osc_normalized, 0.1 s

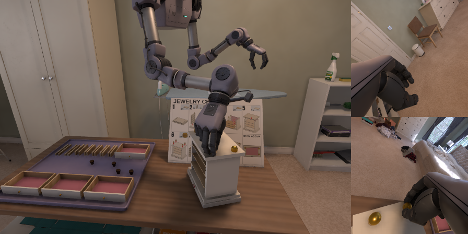R 454 -479 1028, 1 1 -100, -7 -100 -1, 11, tips 15 33 124, 22 59 125, 5 58 125, -12 43 55, -28 40 51. L 447 300 1191, 11 7 -99, -99 8 -10, 25, tips 15 -27 124, 22 -67 125, 5 -66 125, -13 -67 122, -32 -68 110. Base. Camera 620 -991 1329, -47 81 -35, 87 50 -2

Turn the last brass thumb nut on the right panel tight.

[0.000, 0.000, 0.000, 0.009, -0.005, -0.311, 1.00, 0.000, 0.000, 0.000, 0.000, 0.000, 0.000, 0.000, 0.000, 0.000, 0.000, 0.000, 0.000, 0.000, 0.000, 0.000, 0.000, 0.000, 0.000, 0.000, 0.000, 0.000, 0.48, 0.000, 0.000, 0.000, 0.000, 0.000, 0.000, 0.000, 0.000, 0.000, 0.000, 0.000, 0.000, 0.000, 0.000, 0.000, 0.000, 0.000, 0.000]
